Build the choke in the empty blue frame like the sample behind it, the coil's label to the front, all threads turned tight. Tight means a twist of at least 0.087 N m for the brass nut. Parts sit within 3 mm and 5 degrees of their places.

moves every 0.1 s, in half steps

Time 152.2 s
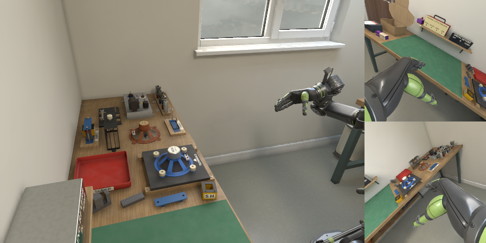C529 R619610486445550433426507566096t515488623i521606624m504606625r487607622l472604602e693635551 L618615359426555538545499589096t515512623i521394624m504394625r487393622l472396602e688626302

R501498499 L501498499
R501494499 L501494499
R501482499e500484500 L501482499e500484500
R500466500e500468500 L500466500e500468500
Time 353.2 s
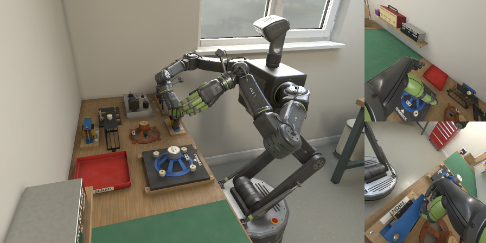C529 R496649533500600500565500424007t518531606i518563608m507544574r490540566l479539559e516596616 L508591462422555530535499594096t515512623i521394624m504394625r487393622l472396602e584603414

R506498497500390500500t500505500i500495500e471508398
R506498500501392501500
R504498501500392503500i501495500e485494400
R506500500501392501500t500499500i501495500e492486401
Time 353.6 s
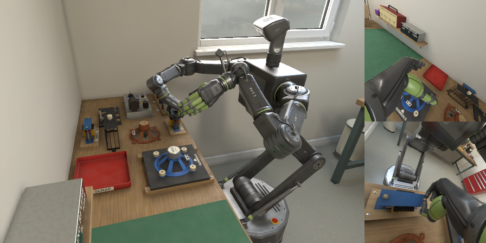C529 R497649533500600499599500485001t518535606i518559608m507544574r490540566l479539559e511598595 L508591462422555530535499594096t515512623i521394624m504394625r487393622l472396602e584603413

R504498501501400501500t500497500i500499500
R503498503503422503500t501504497i501495497m500500499r500500499l500500499e501486442
R502498504503456503500t501512493i502488492m500500497r500500497l500500497
R499498504501504501500t502519489i504482488l501500497
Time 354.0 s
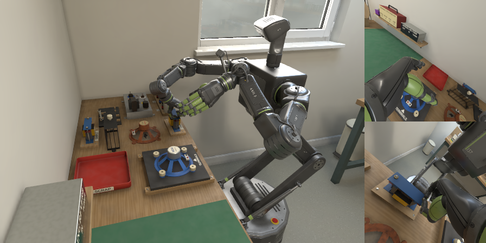C529 R498649532500600500592500540000t518536605i519556607m507544573r490540565l478539558e511595583 L508591461422555530535499594096t515512623i521394624m504394625r487393622l472396602e584603413

R496498504500548500500m500500497r500500497
R496498504499582501500t502518490i503482488m500500497r500500497l501501498e498506555
R497498506500600503500m500500497l500500498
R497500506500608500500m500500497r500500497l500500498e507500593 Le501502499
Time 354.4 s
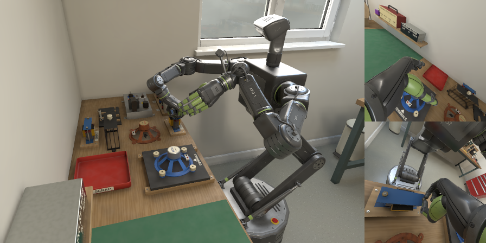C529 R497649532499600500599501490000t518537605i519556608m507544569r490540561l479540555e511596593 L508591461422555530535499594096t515512623i521394624m504394625r487393622l472396602e584603413

R499500507500610500500t503518489i504482487m500500497r500500497l500500498
R499500507500610500500
R502500507499612499500m500500497r500501498l500501498e529492602
R503500508497610500500
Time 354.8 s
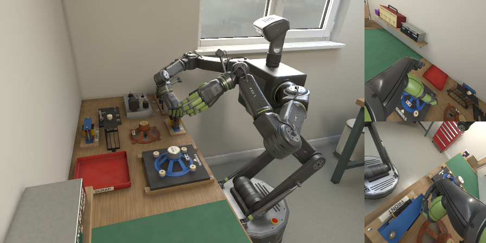C529 R496649533499600501552501415000t518537605i519556608m507544565r491541558l479540553e515595614 L508591462422555530535499594096t515512623i521394624m504394625r487393622l472396602e584603413

R505500507497606500500
R506500505499594499500m500501498r499501498l500501499e530466557
R506500505499582499500e525456538
R507500504499576499500e518460522
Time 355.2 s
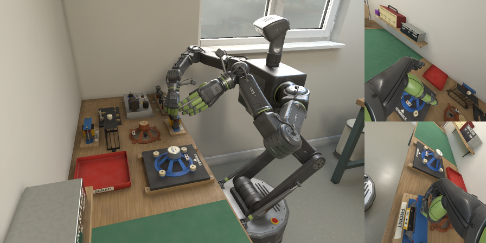C529 R495649534499600501495501400000t518537605i519556608m507545563r490541557l478542552e521588627 L508591462422555530535499594096t515512623i521394624m504394625r487393622l472396602e584603413

R509500502500572500500r500502499e512464511
R509500502500568500500e507462498
R509500502497566500500e502470491
R510500501499570501500
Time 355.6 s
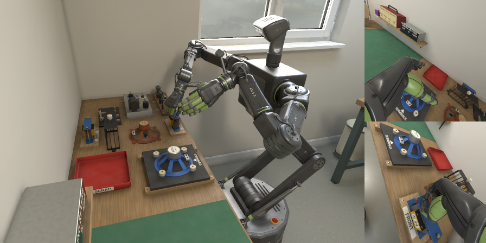C529 R496649535500600501441501420000t518537605i519556608m507545563r490543556l478542551e523580627 L508591462422555530535499594096t515512623i521394624m504394625r487393622l472396602e584603413

R508500500499574501500
R508500500497580500500
R510500498500592500500e471492433
R508500497500602500500e469484407
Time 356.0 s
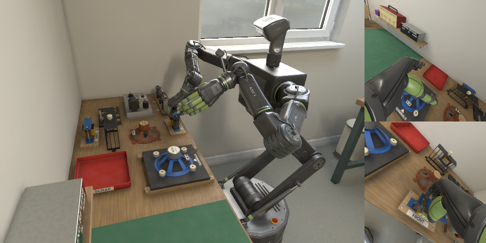C529 R496649535500600501404501471000t518537605i519556608m507545563r490543556l478542551e519579618 L508591462422555530535499594096t515512623i521394624m504394625r487393622l472396602e584603413

R507500495499608501500e470490397
R507500495500610503500e474500392
R505500494500608503500e481504393
R504500493501600501500t502511494i503488493e488504409
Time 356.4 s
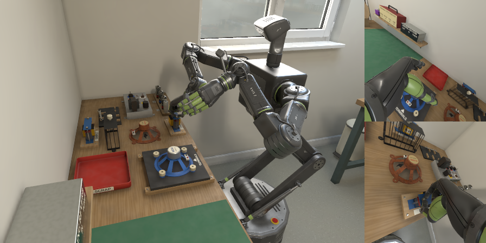C529 R498649535500600500413500549000t517537605i519556608m507545563r490543556l478542551e514578597 L508591462422555530535499594096t515512623i521394624m504394625r487393622l472396602e584603414

R503498494500580500500t500502499i500498499e498492428
R501498496499554501500t500498500i500501500
R501500496499526501500t501496502i500504500
R503500497500508500500t501495501i500504499
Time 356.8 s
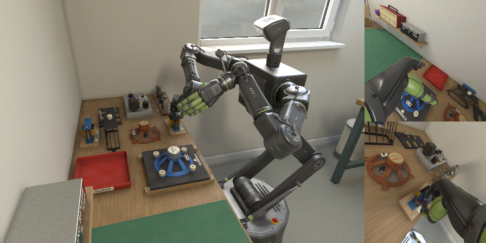C529 R498649534500600500433500574003t517534606i518559608m507545563r490543556l478542551e514578587 L508591461422555530535499594096t515512623i521394624m504394625r487393622l472396602e584603413

R503500500500502500500
Rt500499499i500502500
R501498501500492500500i500502500m500500501r500499501l500500501
R500498503500472500500m500499505r500498504
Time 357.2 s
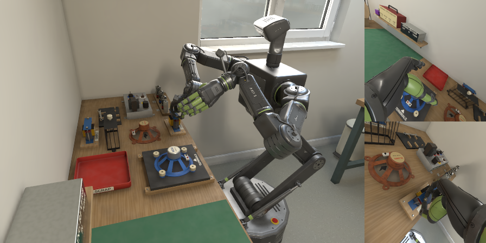C529 R498649533500600501430500571006t518532606i518562608m507545563r490542556l478542552e514578587 L508591461422555530535499594096t515512623i521394624m504394625r487393622l472396602e584603413

R499498504499446501500t500499500m500499506r500499503l501498505e505484539
R497498506497418500500m500500506r500499506l500499503
R499498504499400499500m500500506e513488584
R499498504500394500500m500500505r500500504l501498503
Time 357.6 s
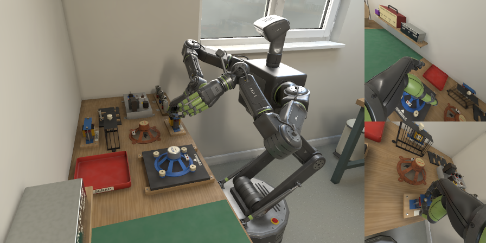C529 R497649534500600500401500515007t518532606i518563608m507544572r490541563l478540555e515575600 L508591462422555530535499594096t515512623i521394624m504394625r487393622l472396602e584603413

R500498503500392500500i499500500r500500502l501498503e523504602
R499498501499392499500r500500502l501499503
R497498500499398499500e530512586
R499498501497412500500r500499501l500500501e527500557
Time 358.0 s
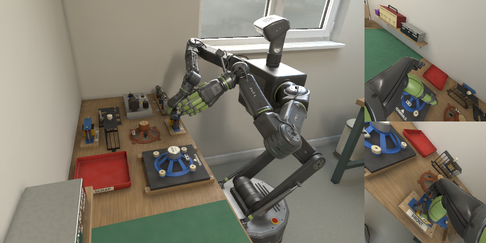C529 R497649534500600501414501448007t518532606i518563608m507544573r490541565l479539558e521576620 L508591462422555530535499594096t515512623i521394624m504394625r487393622l472396602e584603413

R500500500499424499500r500499501l500500501
R499498499499430499500e512492519
R499498499499434501500
R499498499499438501500e499522510
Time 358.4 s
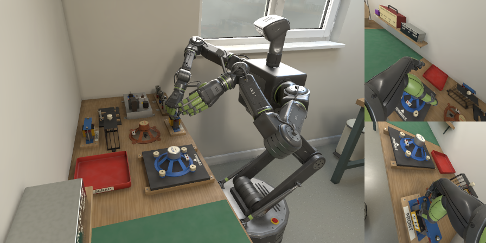C529 R496649534500600501458500409007t518532606i518563608m507544573r490540566l479539559e524575625 L508591462422555530535499594096t515512623i521394624m504394625r487393622l472396602e584603413

R500500500500440500500e492554512
R501498499500434500500e486576506
R501498499500426500500e481588494
R501498499499422501500e479582478
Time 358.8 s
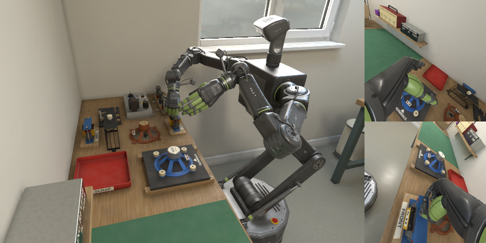C529 R496649534500600501507501400007t518532606i518563608m507544573r490540566l479539559e521590626 L508591462422555530535499594096t515512623i521394624m504394625r487393622l472396602e584603414

R504500498499410501500m499500501
R504498498500398500500
R504498496500394500500
R504498496500392500500t500504500i501496500e468510398
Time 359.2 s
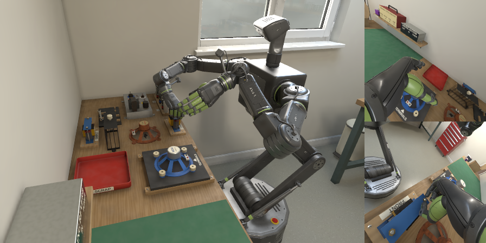C529 R496649533500600500573500432007t518532606i518563608m506544574r490540566l479539559e515599613 L508591462422555530535499594096t515512623i521394624m504394625r487393622l472396602e584603414

R504498498500390500500i501495500
R506498500501390501500t500504500e482496395
R506500500501392501500i500495500
R504498501501394501500t500497500i500495500e496470412 Le500498500
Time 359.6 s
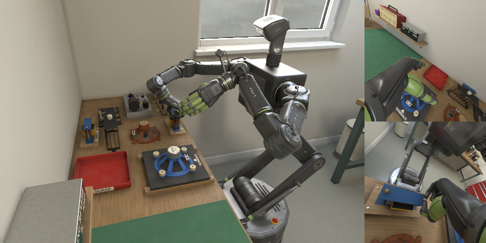C529 R498649532501600499600499507001t518535606i519557608m506544574r490540566l479539559e511599592 L508591462422555530535499594096t515512623i521394624m504394625r487393622l472396602e584603413

R503498503501412501500t500500499i500497499e503456435
R500498503502440504500t501509494i502492494m500500497r500501498l500501498
R499500504500486503500t502517491i503485489r500500497l501500497
R497498503501530501500t502517490i503484488m500500497l501500497
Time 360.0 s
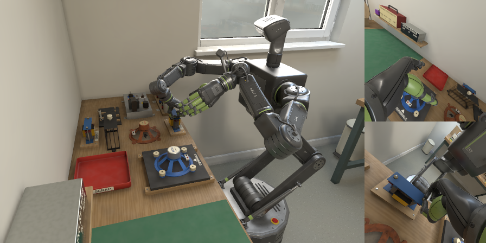C529 R498649532500600500593500536000t518537604i519556607m506544572r490540564l479539557e511594583 L508591461422555530535499594096t515512623i521394624m504394625r487393622l472396602e584603413

R496498504501570501500t502518491i503482488m500500497r500500497l501501497e499504543
R497498506501596501500m501500497r500500497l501500498
R497500506500608500500i503481487m501500497r500500497l500500498e504504588
R499500507500610500500t503518489m500500497r500500497l500500498
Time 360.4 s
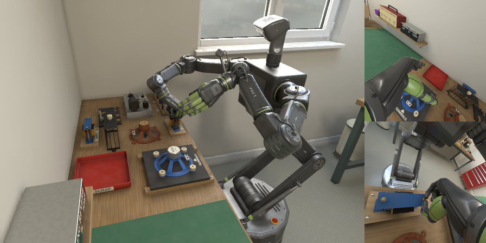C529 R497649532500600500597500478000t517537605i519556608m507544568r490540561l479539555e511595596 L508591461422555530535499594096t515512623i521394624m504394625r487393622l472396602e584603413

R500500508500610500500e519494604
R500500508500610500500m500500497r500501497l500501498
R503500508500610500500
R503500508499608501500m500500497e535474586
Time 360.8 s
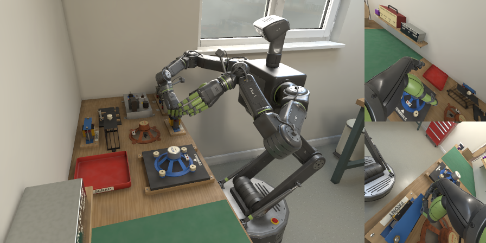C529 R496649533499600501551501414000t517537605i519556608m507544565r490541557l479540552e516593617 L508591461422555530535499594096t515512623i521394624m504394625r487393622l472396602e584603413

R505500507497598500500m500501498r499501499l500501499e533462565
R506500505497586500500
R507502504500576500500
R507502504500570500500r500502499
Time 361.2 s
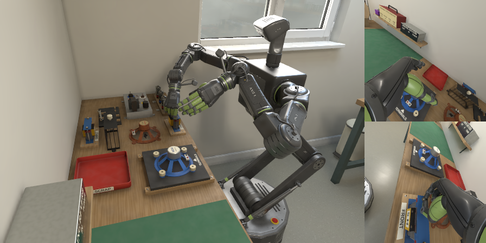C529 R495649534499600501488501401000t517537605i519556608m506545563r490542557l478541551e522584626 L508591462422555530535499594096t515512623i521394624m504394625r487393622l472396602e584603413

R509500502499566499500e511452499
R509502502499562499500e507458493
R510502501500564500500
R510502501499568501500
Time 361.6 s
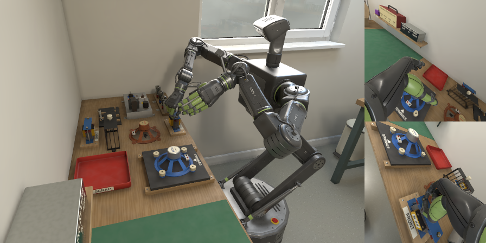C529 R496649535500600501438501422000t517537605i519556608m506545563r490543556l478541551e523576625 L508591462422555530535499594096t515512623i521394624m504394625r487393622l472396602e584603413

R510500501499572501500
R510500498499582501500
R510500498499594501500e473490429
R508500497499604501500e470484405
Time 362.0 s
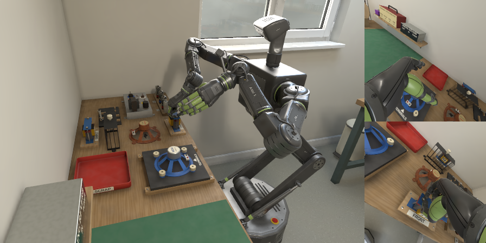C529 R497649535500600500403500475000t517537605i519556608m506545563r490543556l478541551e520575616 L508591462422555530535499594096t515512623i521394624m504394625r487393622l472396602e584603413

R507500495500608500500e472490391
R505500494501608501500e476500392
R505500494500610503500e482508395
R504500493500598503500t502509495i502490494e489512414
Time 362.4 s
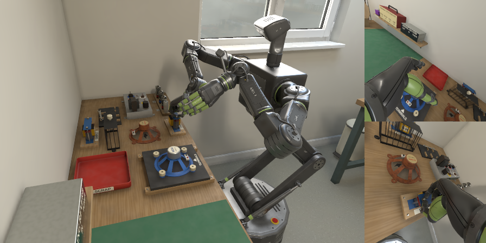C529 R498649535500600500415500552000t517537605i519556608m506545563r490543556l478541551e515574595 L508591462422555530535499594096t515512623i521394624m504394625r487393622l472396602e584603413

R501500493500574503500t501500500i500499500e494514438
R500500494499548501500t500498500i499502500
R501500496500522500500t501496500i499504500
R501500499500506500500t501494502i499506499m500499503r500499502l500499502
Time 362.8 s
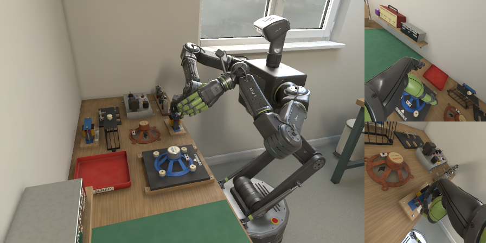C529 R498649534500600501434499575003t517534605i519559608m506545563r490543556l478541551e514577586 L508591461422555530535499594096t515512623i521394624m504394625r487393622l472396602e584603413

Rt501495501i499506499m500499506r500500504l501497503
R503498503t500498501m500500506r500499505l500498505
Ri499501500m500500506r500497504
Rm500500505r500497504l500500502
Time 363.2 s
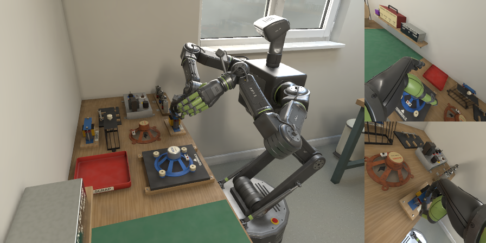C529 R498649534500600500434500575008t517531607i518564608m507544571r490541562l478539556e514577586 L508591461422555530535499594096t515512623i521394624m504394625r487393622l472396602e584603413

R502498504i500499500m500499504r500498503l501500502
Ri500499500m500500502r500501503
Rm500500501r500500502l501500502
Rr500500502l500500502
hold
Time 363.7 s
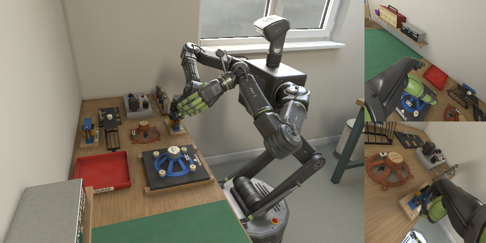C529 R498649534500600500434500575007t517531607i518563608m507543574r490540566l479539559e514577587 L508591461422555530535499594096t515512623i521394624m504394625r487393622l472396602e584603413

R501498501500496500500
R500498503500478500500
R499498504500454500500
R499498504499426499500e506488556
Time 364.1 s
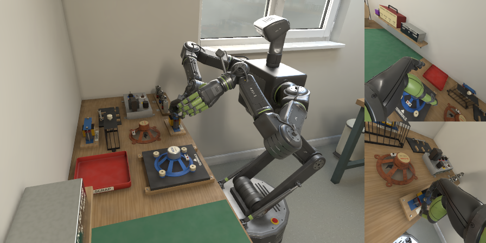C529 R498649534500600501422499562007t517531607i518563608m507543574r490540566l478539559e514576590 L508591461422555530535499594096t515512623i521394624m504394625r487393622l472396602e584603413

R499498504499406499500
R499498504499396499500e516492593
R499500501499394499500
R499500501497394500500e527510598
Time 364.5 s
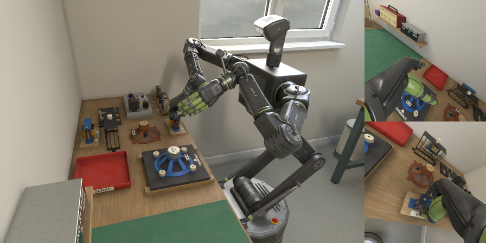C529 R497649534500600501402501482007t517531607i518563607m507543574r490540566l479539559e517574609 L508591462422555530535499594096t515512623i521394624m504394625r487393622l472396602e584603413

R499500501497396500500
R500498500499406501500e527506568
R500500500500420500500e522492539
R499500499499428499500
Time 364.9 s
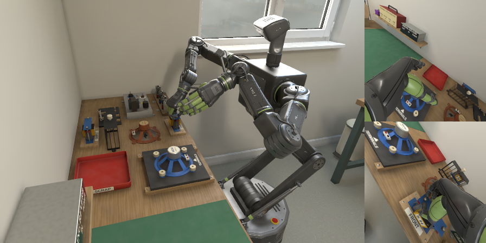C529 R497649535500600501434501425007t517531607i518563607m507543574r490540566l479539559e523575623 L508591462422555530535499594096t515512623i521394624m504394625r487393622l472396602e584603413

R499498499499434499500
R499498499500438500500i500500501
R499498499500440500500e493540510
R501500499500438500500e488572513
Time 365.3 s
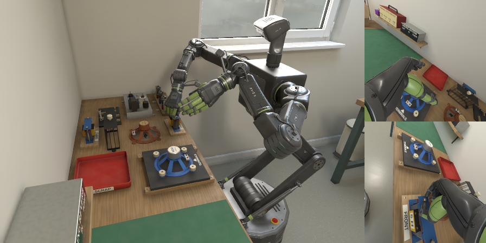C529 R496649534500600501475501403007t517531607i518563608m507543574r490540566l479539559e523578626 L508591462422555530535499594096t515512623i521394624m504394625r487393622l472396602e584603413

R503500500499432501500e485588505
R503500500499426501500e483582490
R504500498500416500500
R503500497500404500500
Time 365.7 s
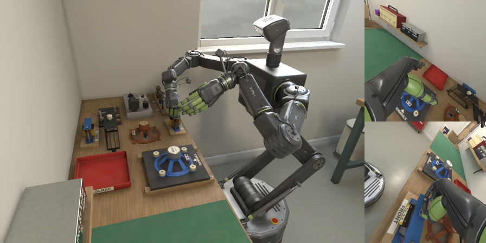C529 R496649534500600500532500405007t517531607i518562608m507543574r490540566l479539559e519594624 L508591462422555530535499594096t515512623i521394624m504394625r487393622l472396602e584603413

R504500496500394500500
R506500497500392500500t501501500i500499500
R506500497500394500500t500505500i500495500
R504498498501394501500e478494396
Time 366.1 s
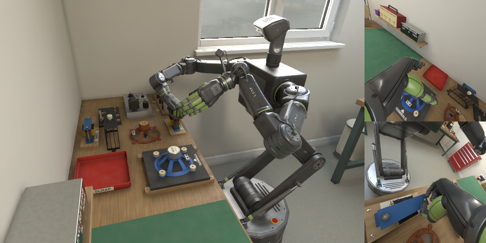C529 R497649533501600499590499457003t517534607i518560608m507543574r490540566l479539559e513600605 L508591462422555530535499594096t515512623i521394624m504394625r487393622l472396602e584603413

R506498500501392501500i501495500
R504500501501392501500t501501498i501497498e493488407
R504500501501406501500t501509494i502491494m500500498r500501498l500501498e499474424
R503498500503430503500t502516490i503485490m500500497r500500497l501500497e503458443
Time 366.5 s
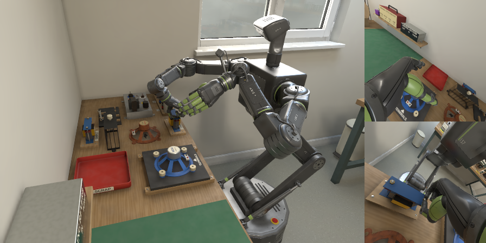C529 R498649533501600499598499522000t518535605i519557607m507543573r490540566l478539559e511596586 L508591461422555530535499594096t515512623i521394624m504394625r487393622l472396602e584602413

R500496503502470504500t502517490i503485490m500500497r500500497l501501497
R500498503500516503500t502518489i504483489m500500497r500500497l501501498
R499498504500560500500t502519489i504482489m500500497r500500497l501501498e499502537
R497498503500588500500m500500497r500500497l500500498
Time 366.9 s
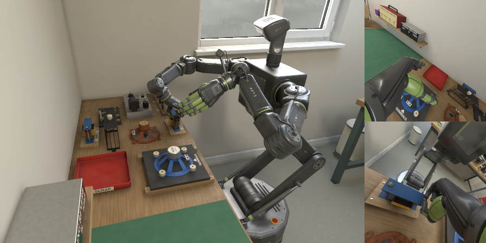C529 R497649532500600500600500507000t518536606i519557608m507544569r490540561l479540555e511593587 L508591461422555530535499594096t515512623i521394624m504394625r487393622l472396602e584603413

R497500503500602500500t502519488i504482488m500500497r500500497l500500498
R497500506499608501500
R497500506500608500500m500500497r500501497l500501498e518500600
R499500507500608500500
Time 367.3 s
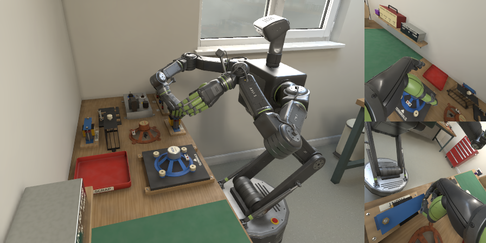C529 R497649533500600500581500442000t518537606i519557608m507544566r490540559l479540553e513594606 L508591462422555530535499594096t515512623i521394624m504394625r487393622l472396602e584603413

R499500507500608500500e530484592
R500500508500608500500m500501498r499501499l500501499
R502500507500598500500e533466565
R503500506499582501500
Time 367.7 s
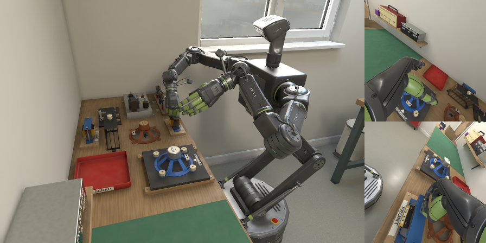C529 R496649534500600501510501400000t518537606i519556608m507545563r490542557l478542552e520589624 L508591462422555530535499594096t515512623i521394624m504394625r487393622l472396602e584603413

R503500506500574503500t502519488i504481487r500501499l500500499
R504500504500570500500e516448509
R504500504500564500500e513438495
R504500504501560501500
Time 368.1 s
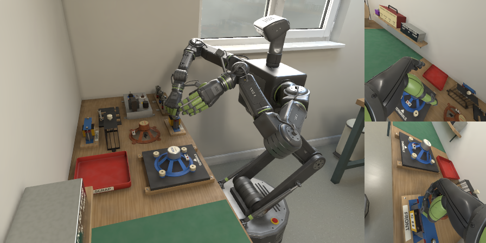C529 R496649534500600500461500408000t517538606i519556608m507545563r490542556l478542551e524578626 L508591462422555530535499594096t515512623i521394624m504394625r487393622l472396602e584603413

R504500504501560501500
R504500504500564500500
R504500504501570501500
R504500504501578501500i504480486r500501500
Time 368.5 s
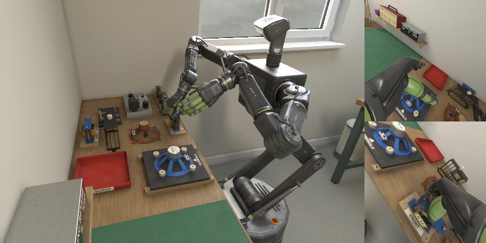C529 R496649534500600500421500438000t517538606i519556608m507545563r490542556l478542551e523574623 L508591462422555530535499594096t515512623i521394624m504394625r487393622l472396602e584603413

R506500503501590501500e474494436
R506500503501600501500
R504500501501606501500e472488397
R504500501503606500500
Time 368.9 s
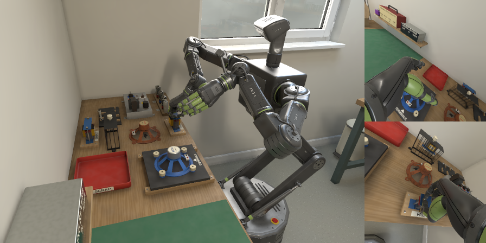C529 R497649534500600499400500509000t517538606i519556609m507545563r490543556l478542551e517573607 L508591462422555530535499594096t515512623i521394624m504394625r487393622l472396602e584603413

R504500501503608500500e482500395
R504500501503602500500t502514492i503485490
R504500501501582499500t501504498i501495498
R503500500501558499500t500499500i500501500
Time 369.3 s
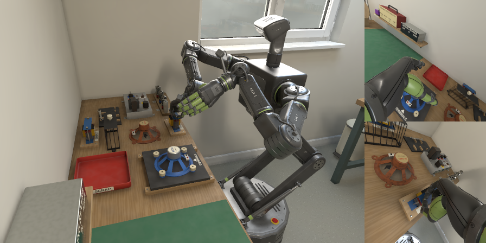C529 R498649534499600500428500569000t517537607i519556609m507545563r490543556l478542551e515574589 L508591461422555530535499594096t515512623i521394624m504394625r487393622l472396602e584603413

R503500500500530500500t500496500i500504500
Rt500494501i499507499m500500501
Rt501493500i499507499m500499505r500500503l500499501
Rt501497499i499506499m500500506r500499504l501498505
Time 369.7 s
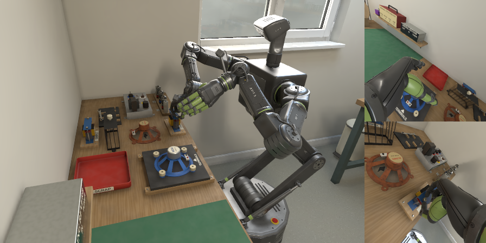C529 R498649534499600500434499575008t517531607i518563608m507544566r490543558l478541551e514575586 L508591462422555530535499594096t515512623i521394624m504394625r487393622l472396602e584603413

Ri499502500m500500506r500498507l501498504
Rt500501500i500499500m500500506r500499504l501498504
Rm499499505r500500503l500499505
R500500503i500498500r500500502
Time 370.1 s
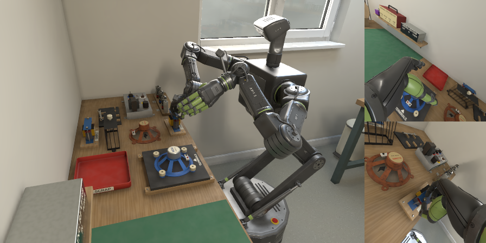C529 R498649534499600500433500575007t518531606i518563608m506543573r490542563l478539558e514575586 L508591461422555530535499594096t515512623i521394624m504394625r487393622l472396602e584603413

Rm500500502r500500502
hold
Rr500499501
Rr500499501
R501498501500488500500i500500501
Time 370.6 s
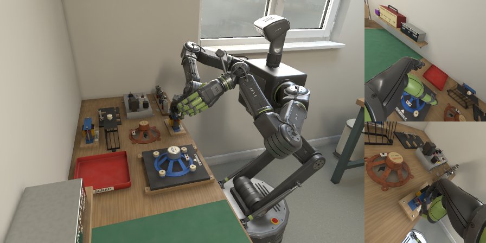C529 R498649534499600500433500575007t518531606i518562607m507543574r490541565l478539559e514575586 L508591461422555530535499594096t515512623i521394624m504394625r487393622l472396602e584603413

R500498503500466500500r500499501e504488517
R499500504500440500500
R499500504499418499500
R497500503499404499500e512492582
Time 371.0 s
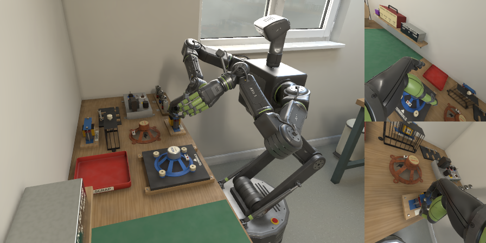C529 R497649534500600500409500541006t518531606i518562608m507544574r490540566l478539559e515573595 L508591461422555530535499594096t515512623i521394624m504394625r487393622l472396602e584603413

R497500503500398500500
R500500500500398500500
R500500500499400499500e524512592
R499500501499402499500
